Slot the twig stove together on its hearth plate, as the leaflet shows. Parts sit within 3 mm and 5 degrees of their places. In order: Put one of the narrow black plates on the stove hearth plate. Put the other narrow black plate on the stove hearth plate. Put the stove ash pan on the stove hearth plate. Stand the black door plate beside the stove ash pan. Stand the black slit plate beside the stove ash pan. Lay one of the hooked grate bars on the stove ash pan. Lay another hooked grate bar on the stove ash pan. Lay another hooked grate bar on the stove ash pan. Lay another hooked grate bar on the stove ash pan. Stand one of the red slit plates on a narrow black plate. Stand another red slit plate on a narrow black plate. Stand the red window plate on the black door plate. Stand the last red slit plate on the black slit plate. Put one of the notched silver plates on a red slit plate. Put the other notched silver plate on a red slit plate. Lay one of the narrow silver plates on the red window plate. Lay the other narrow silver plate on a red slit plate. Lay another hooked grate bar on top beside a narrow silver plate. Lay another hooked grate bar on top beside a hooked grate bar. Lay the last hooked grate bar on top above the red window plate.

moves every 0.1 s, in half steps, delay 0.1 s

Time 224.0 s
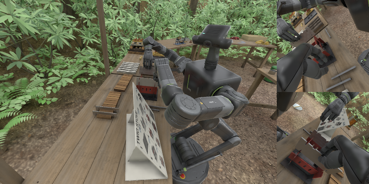C535 R525608498501599488500488401000t516541624i521553626m504552625r488550621l473551608e582598557 L538612434500600504483504402013t515467624i523440625m506439626r490460566l478461559e538577332

hold
R500498500
R500504500
R500510500499500501500
R501516499
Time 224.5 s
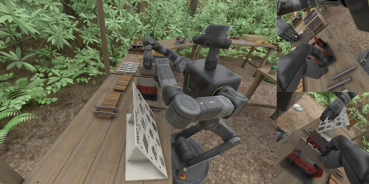C535 R525609498501599488500488401000t516541624i521553626m505552625r488550621l473551608e582598557 L538612434500600504483504402013t515467624i523440625m506439626r490460566l478461559e538576332

R501520499
R501520499500500500500
R501520499
R501520499
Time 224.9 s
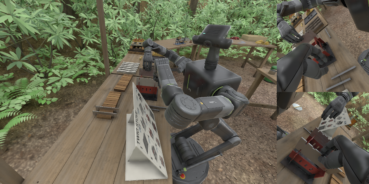C535 R525613498501599487501487401000t516541624i521553626m505552625r488550621l473551608e584599557 L539612434500600504483504402013t515467624i523440625m506439626r490460566l478461559e538576332

R501522499
R501522499
R503516497
R503506497
